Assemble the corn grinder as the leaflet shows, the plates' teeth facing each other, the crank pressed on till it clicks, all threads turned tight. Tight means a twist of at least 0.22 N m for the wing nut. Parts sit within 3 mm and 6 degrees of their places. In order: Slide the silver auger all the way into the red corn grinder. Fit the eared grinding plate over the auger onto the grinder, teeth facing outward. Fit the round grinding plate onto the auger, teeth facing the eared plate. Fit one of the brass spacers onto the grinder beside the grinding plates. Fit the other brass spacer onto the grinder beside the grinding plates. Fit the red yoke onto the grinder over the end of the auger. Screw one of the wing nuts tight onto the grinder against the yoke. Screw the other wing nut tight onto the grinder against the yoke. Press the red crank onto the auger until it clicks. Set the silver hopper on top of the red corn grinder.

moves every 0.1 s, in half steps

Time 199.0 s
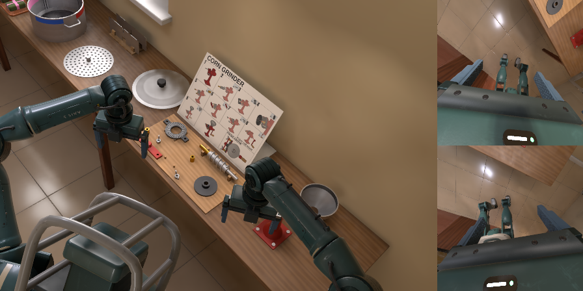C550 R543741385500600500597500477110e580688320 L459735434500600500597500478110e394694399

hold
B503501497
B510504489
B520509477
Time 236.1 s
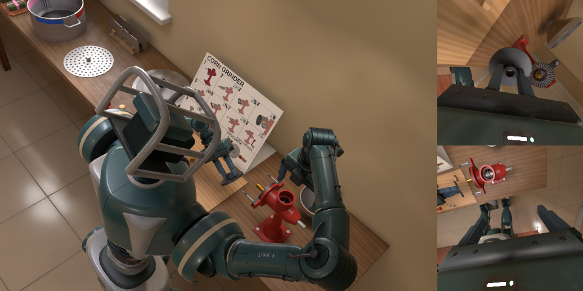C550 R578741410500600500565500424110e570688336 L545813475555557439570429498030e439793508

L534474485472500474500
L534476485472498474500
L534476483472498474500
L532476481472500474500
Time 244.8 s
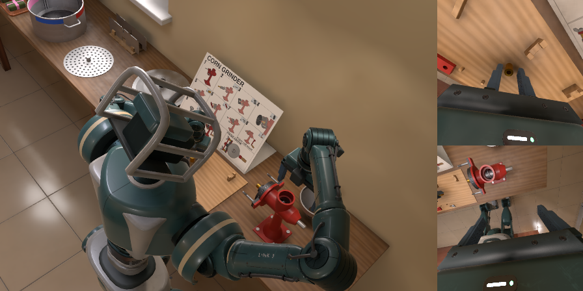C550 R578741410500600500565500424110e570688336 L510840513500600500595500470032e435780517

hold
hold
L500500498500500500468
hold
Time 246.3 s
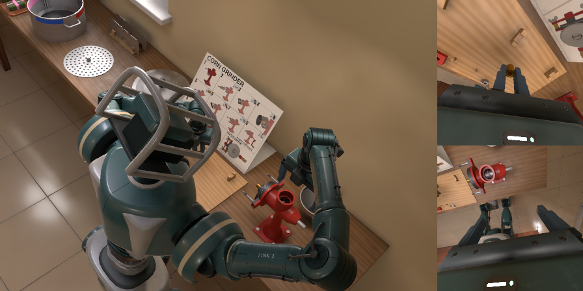C550 R578741410500600500565500424110e570688336 L517828509514598485594483471017e434778519

L549464475470498474500
L551466474470498474500
L552468472472500474500
L552472472472500474500
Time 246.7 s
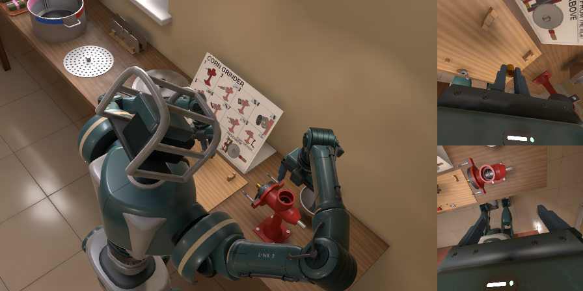C550 R578741410500600500565500424110e570688336 L527820503532588465589459478017e435780518

L552474472472498474500
L554474472472498474500
L554476470472500474500
L554476470472500472500
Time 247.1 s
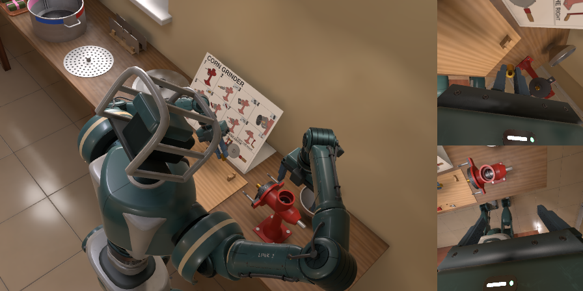C550 R578741410500600500565500424110e570688336 L539815497548571448579439489017e439785515

L554478470472498474500
L554480470472498474500
L554480470472500474500
L552480468470500474500
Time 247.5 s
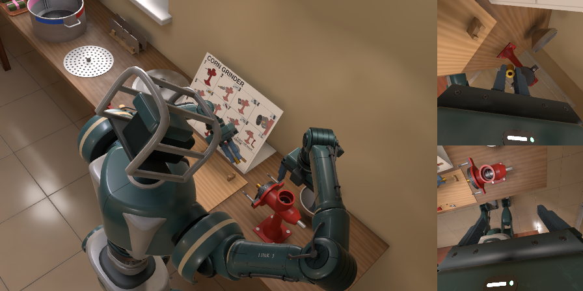C550 R578741410500600500565500424110e570688336 L551810491560547435565424504017e445792509

L550478466472500474500
L550478466472498474500
L550478466472498474500
L548480467472500474500
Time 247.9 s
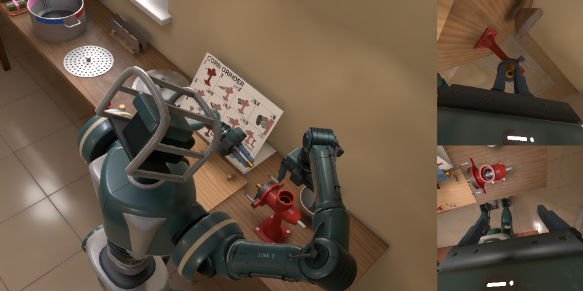C550 R578741410500600500565500424110e570688336 L562805484567520428549416522017e453800501

L548480467472500476500
L540486468481498483500
L528492474491498491500
L514496486
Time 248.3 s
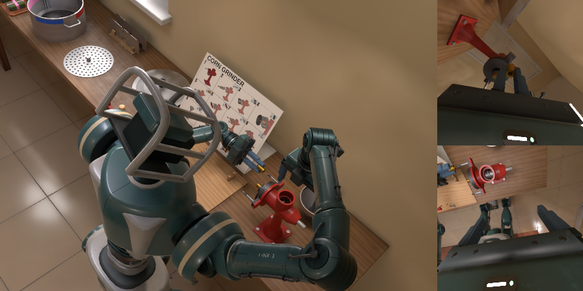C550 R578741410500600500565500424110e570688336 L570802477568500427537414535017e461804493

hold
hold
hold
hold
L500498498498502498500
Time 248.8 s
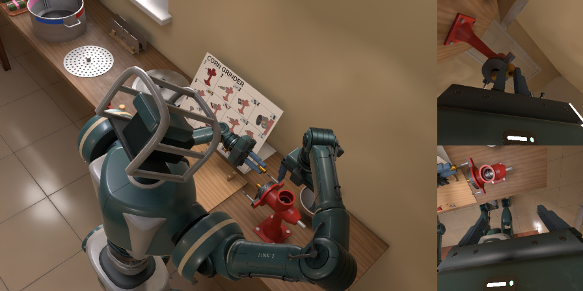C550 R578741410500600500565500424110e570688336 L570802477568500427537414535017e461804493

L501498496
L505498493
L509500491
L510500486
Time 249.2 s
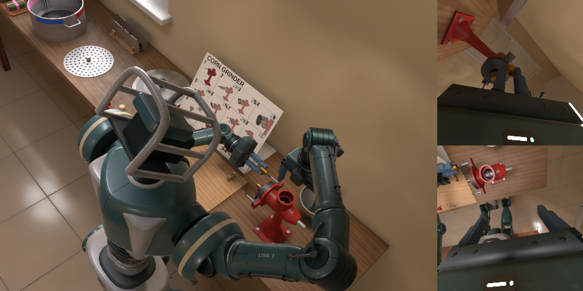C550 R578741410500600500565500424110e570688336 L572802475568499426537414535017e463805492

L512500486
hold
L502500498
hold
hold
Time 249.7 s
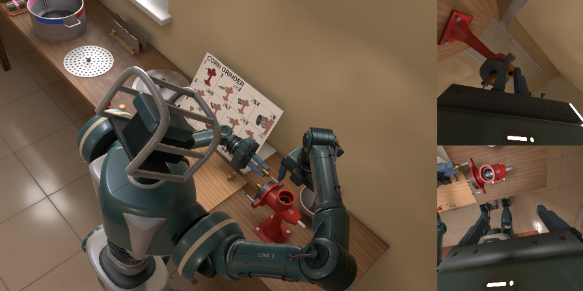C550 R578741410500600500565500424110e570688336 L573802473568499426537414535017e464805491

L512500486
L526500472
L531500465e525498490
L530500467e521498493
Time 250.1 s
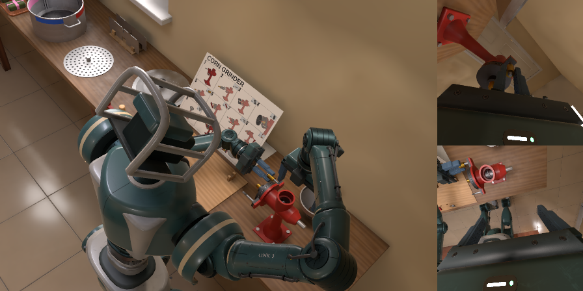C550 R578741410500600500565500424110e570688336 L578802468568499426537414535017e467805489

L521498477
L512500486
L505500495
L502500498
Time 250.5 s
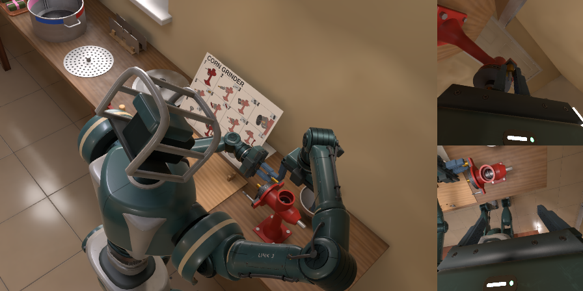C550 R578741410500600500565500424110e570688336 L581802465568499426537414535017e470805488

hold
hold
L504500497
L503500495
L505500495
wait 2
L502500498500500498511
L502500500
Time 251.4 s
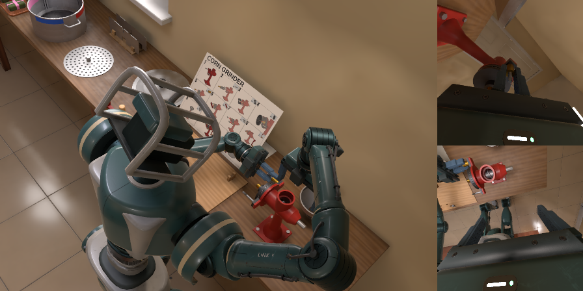C550 R578741410500600500565500424110e570688336 L581802465568499426537414535018e470805488

hold
hold
L498500502
hold
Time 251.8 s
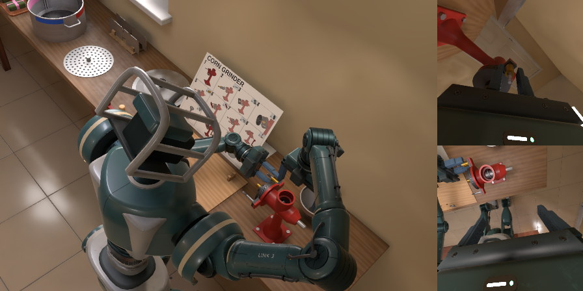C550 R578741410500600500565500424110e570688336 L581802465568498426536414535028e470805488

hold
hold
L476500528
L449500554502500502504
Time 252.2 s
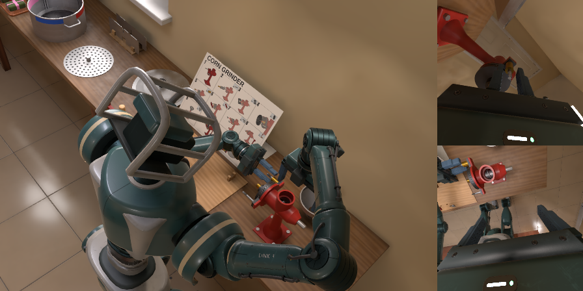C550 R578741410500600500565500424110e570689336 L577802469568499427537414535028e469805489

L432504563509502507500
L426510562518506510500
L422514558526508512500
L419516556531510516500
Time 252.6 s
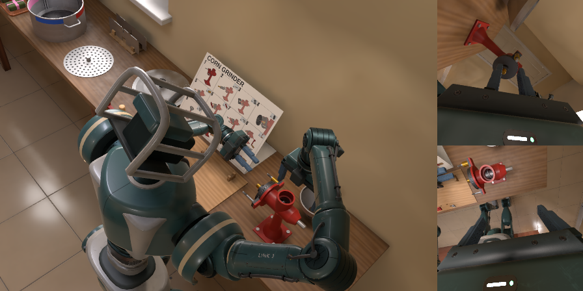C550 R578741410500600500565500424110e570689336 L561804482564515425545413520032e456802498

L419514554531510516500
L417514553531510516500e443456549
L415514553533510517500
L415512555533512517500
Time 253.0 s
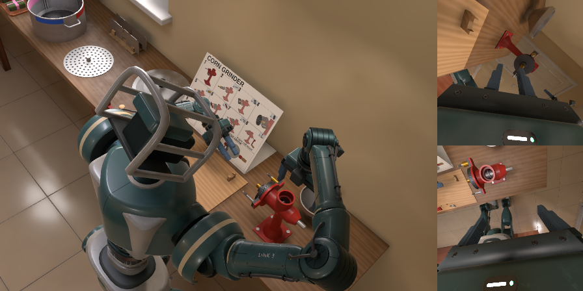C550 R578741410500600500565500424110e570688336 L543807494555541428556417496032e442793509

L415512555531512516500
L415512553531510516500
L413512553531510518500
L413514553531510518500
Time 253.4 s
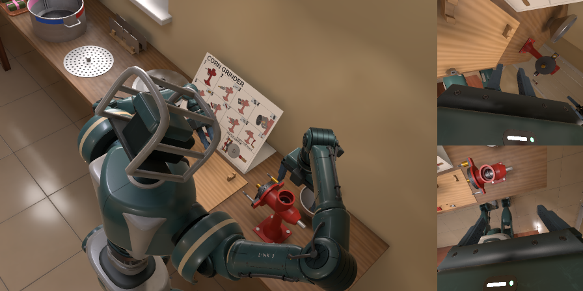C550 R578741410500600500565500424110e570688336 L524810505544563436564428473032e431783514

L413514553531510516500
L411514556531510516500
L411514556533510517500
L413514553533510517500
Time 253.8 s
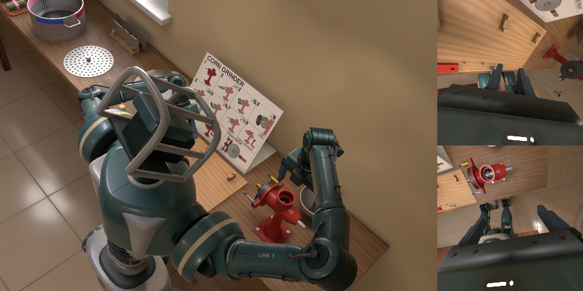C550 R578741410500600500565500424110e570688336 L505813517531582452570446453032e419773516

L413516553531510518500
L413520553531510518500
L413522553531510516500
L413524555531510516500
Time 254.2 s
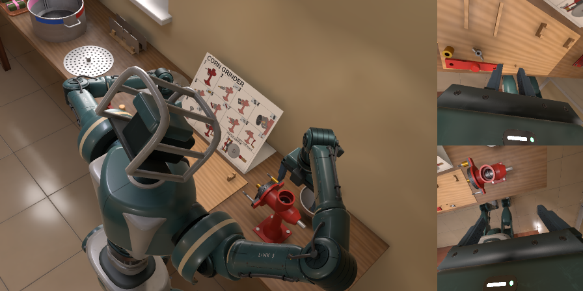C550 R578741410500600500565500424110e570688336 L486817529518594471571467438032e408763516

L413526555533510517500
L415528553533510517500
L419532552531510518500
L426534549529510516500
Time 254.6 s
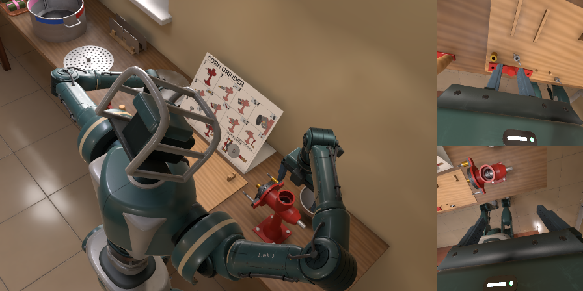C550 R578741410500600500565500424110e570688336 L468824541504600493569493428032e401752514

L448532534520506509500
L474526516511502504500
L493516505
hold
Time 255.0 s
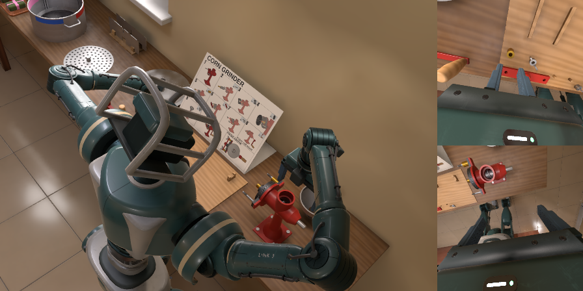C550 R578741410500600500565500424110e570688336 L463829544500600500567500426032e399749513

L500500500
hold
hold
L510518513
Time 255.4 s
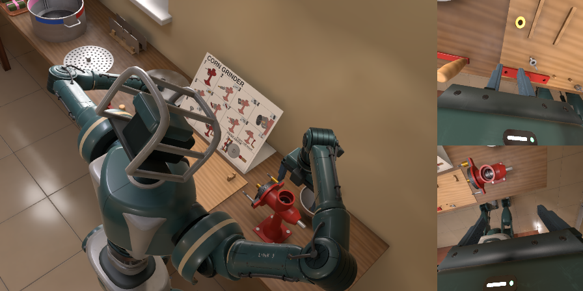C550 R578741410500600500565500424110e570688336 L463829544500600501567500426032e399749513

L520536525
L522548523
L512546514
L505532507
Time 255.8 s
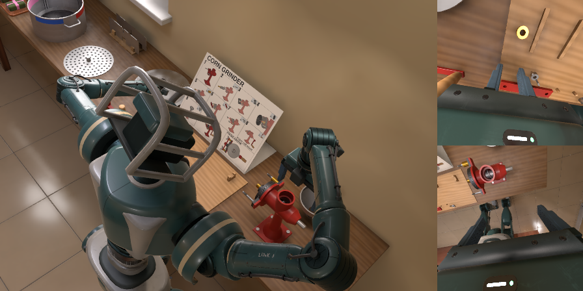C550 R578741410500600500565500424110e570688336 L467839549500600500568500426032e403760514

L503516504
hold
hold
L500500498500502500468
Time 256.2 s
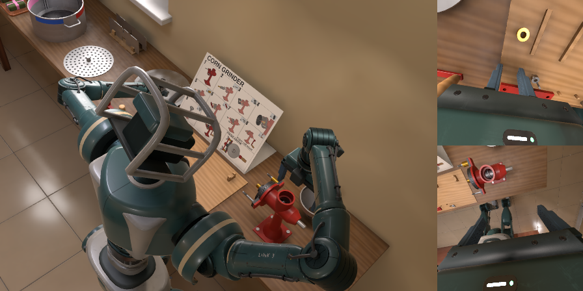C550 R578741410500600500565500424110e570688336 L467840549500600500567500426032e404762514

hold
hold
hold
hold
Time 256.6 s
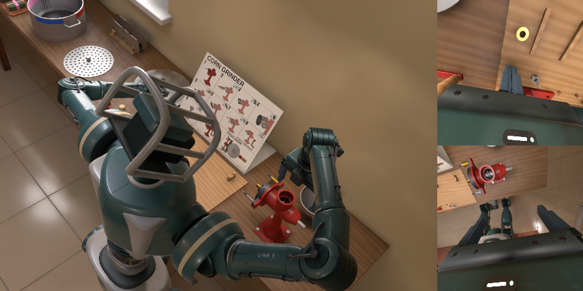C550 R578741410500600500565500424110e570688336 L467840549500600500567500426000e404762514

hold
hold
hold
L500500500500500500532
hold
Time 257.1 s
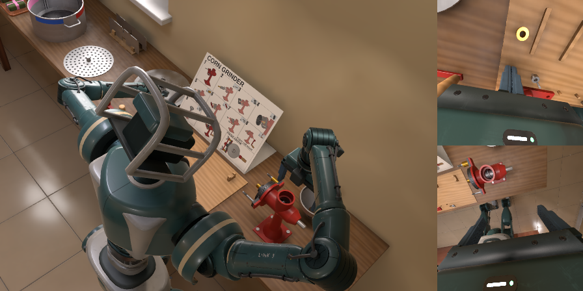C550 R578741410500600500565500424110e570688336 L467840549500600500567500426006e404762514

hold
hold
hold
hold
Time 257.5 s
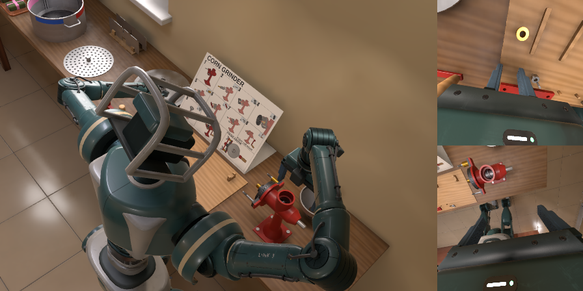C550 R578741410500600500565500424110e570688336 L467840549500600500567500426032e404762514

hold
hold
L500458502
L500424502
L500440500
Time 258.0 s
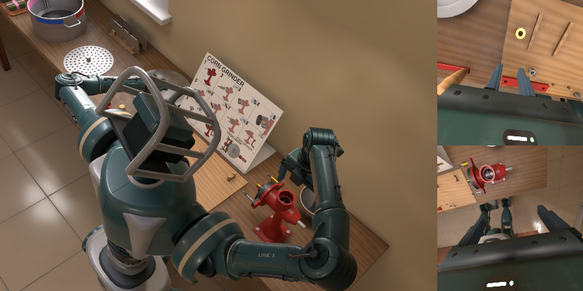C550 R578741410500600500565500424110e570688336 L467830549500600501567500426032e403757514

L500480498
hold
hold
hold
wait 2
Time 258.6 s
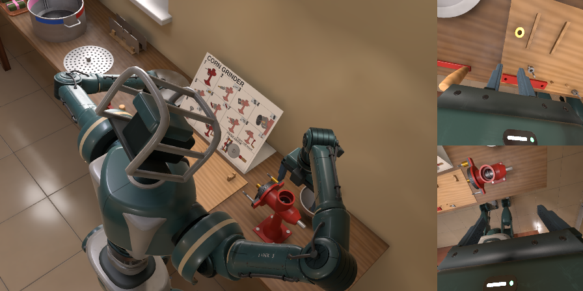C550 R578741410500600500565500424110e570688336 L467829549500600500567500426032e402756514

L528490522
L555482544
L566488553
L560502548e572544520
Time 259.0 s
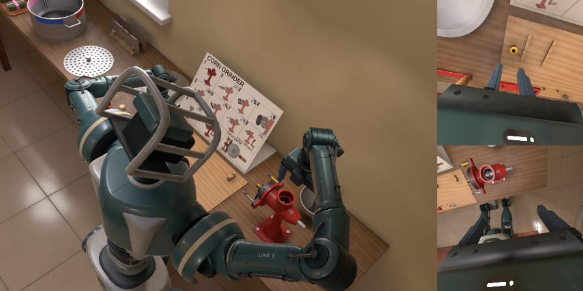C550 R578741410500600500565500424110e570688336 L476827556500600500567500426032e412766517

L537512529
L514514510
L500510502
L500504500
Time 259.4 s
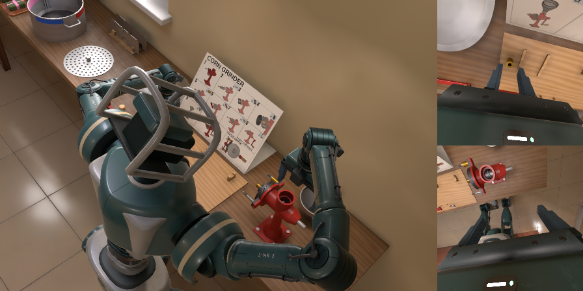C550 R578741410500600500565500424110e570688336 L481829560500600500567500426032e418769518

hold
hold
hold
L498520498
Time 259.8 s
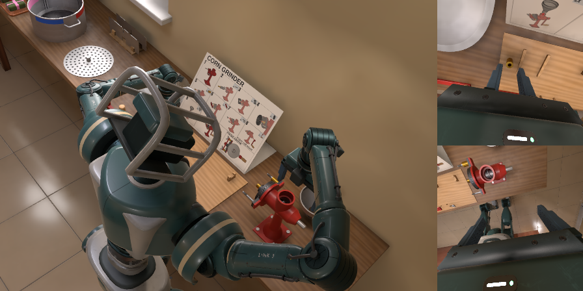C550 R578741410500600500565500424110e570688336 L481829560500600500567500426032e418769518

L499540496
L500546498
L500542500
L500530500
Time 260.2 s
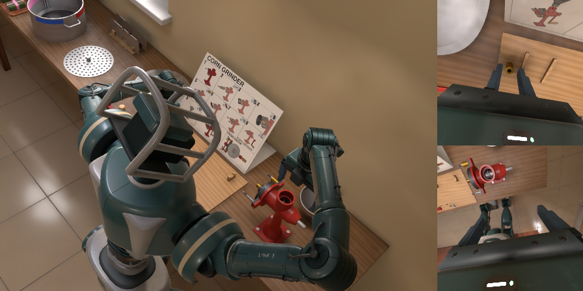C550 R578741410500600500565500424110e570688336 L481838560500600500567500426032e419772517

L500516498
hold
hold
L500500500500500500468
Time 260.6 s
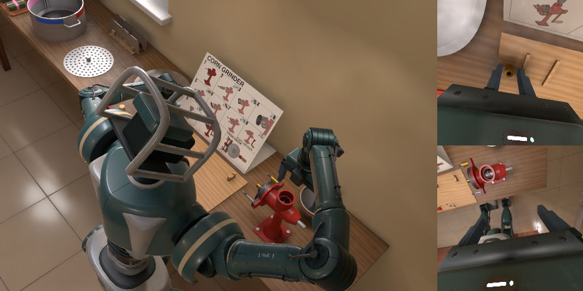C550 R578741410500600500565500424110e570688336 L481840559500600500567500426032e419773517

hold
hold
hold
hold
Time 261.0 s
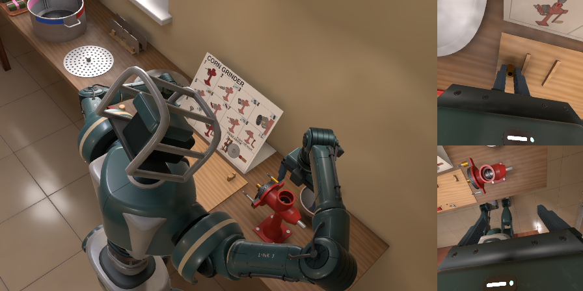C550 R578741410500600500565500424110e570688336 L481840559500600500567500426017e419773517

hold
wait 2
L510470484495500495500
L523440466488498490500
L536438446481498483500
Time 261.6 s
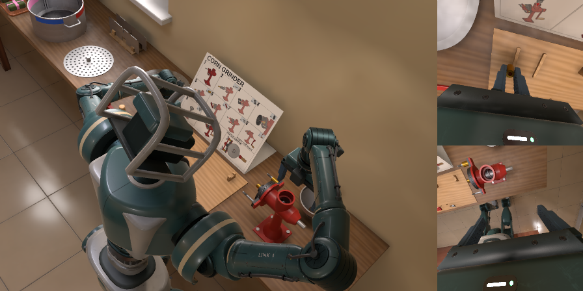C550 R578741410500600500565500424110e570688336 L484832555506600495567492426017e418771517

L546450430474500478500
L549460422472500476500
L551464420472500476500
L552468417472500476500
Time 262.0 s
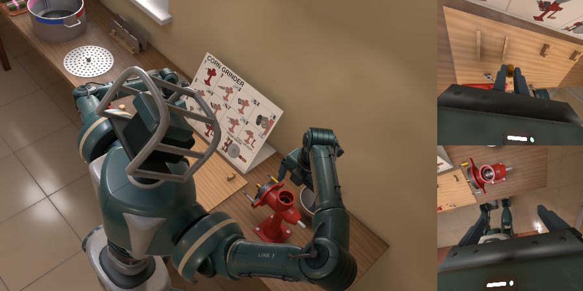C550 R578741410500600500565500424110e570688336 L495823538523594475563466430017e415771516

L554470417472500474500
L554474417472498474500
L554474415472498476500
L554476415472500476500
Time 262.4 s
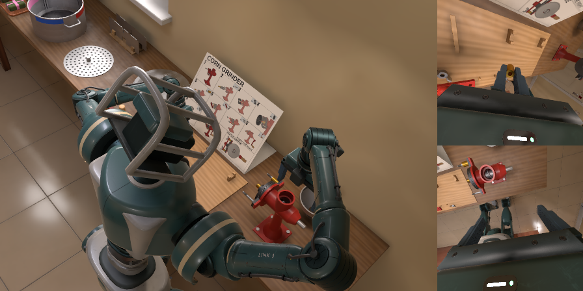C550 R578741410500600500565500424110e570688336 L506817519540581458555442440017e415774514

L554478417472500474500
L554480415472500474500
L552478417472500476500
L552478417474500476500
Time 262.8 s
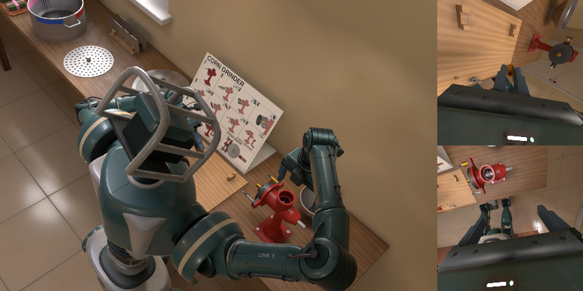C550 R578741410500600500565500424110e570688336 L518813501553562442542422454017e417782510

L552480417474500476500
L552482417472500476500e518544473
L553480419472500474500
L553480419472498474500
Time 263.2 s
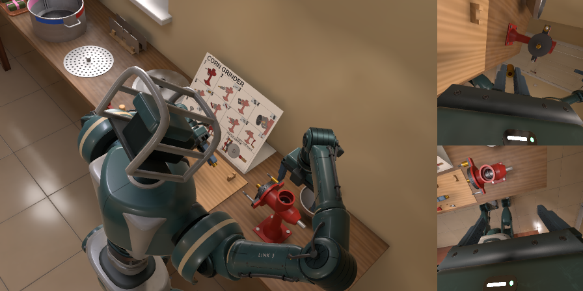C550 R578741410500600500565500424110e570688336 L529808484563538432526408472017e421792504

L553480419474498476500
L553480419474500476500
L553478421474500476500
L551480424474500476500
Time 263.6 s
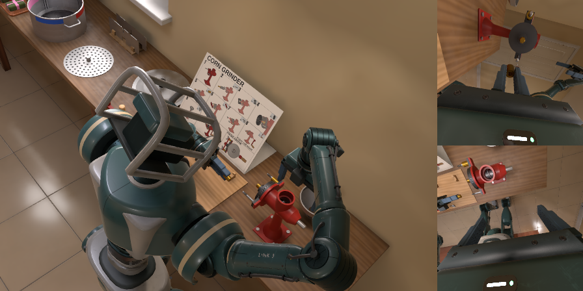C550 R578741410500600500565500424110e570688336 L541804466568512427508401491017e429803494

L550480428474500478500
L538486446484498486500
L526494468493498495500
L512498486
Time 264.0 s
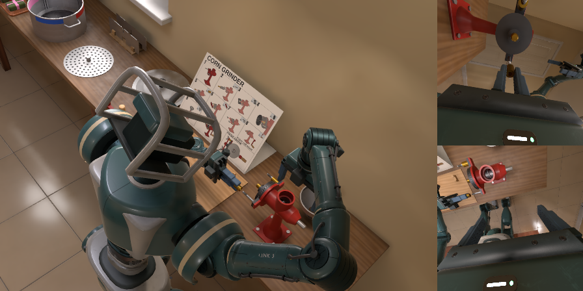C550 R578741410500600500565500424110e570688336 L548802456569499427499400501017e436810485

hold
hold
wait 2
L502502498500502500500
L503504495
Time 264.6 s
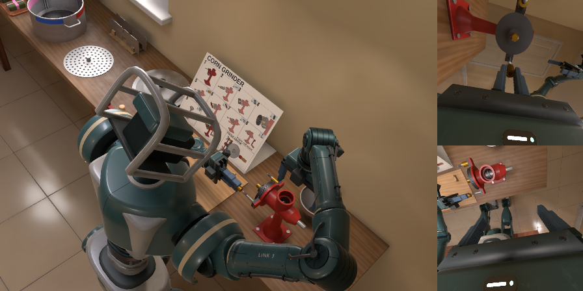C550 R578741410500600500565500424110e570688336 L549802456568499427500400501017e437810484

L507504493
L509502493
L511500490
L510500488
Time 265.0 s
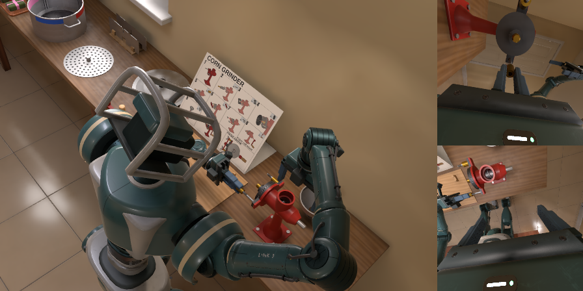C550 R578741410500600500565500424110e570688336 L550802454568499427500400501017e439811484

L507500491
hold
hold
hold
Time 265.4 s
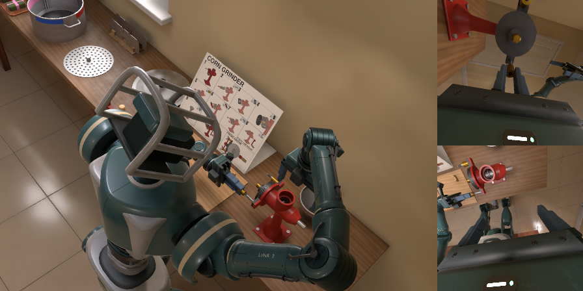C550 R578741410500600500565500424110e570688336 L551802453568499427500400501017e439811483

L514500486
L526500472
L531500465
L528500468
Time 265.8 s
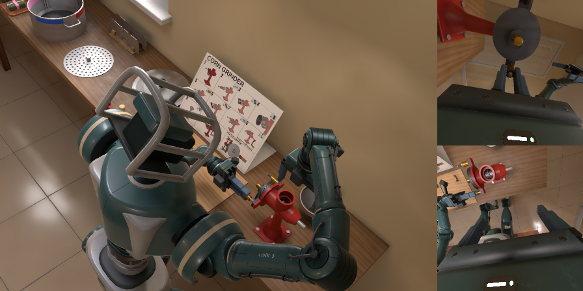C550 R578741410500600500565500424110e570688336 L557802447568499427500400501017e444812482

L521500477
L512500486
L505500493
hold
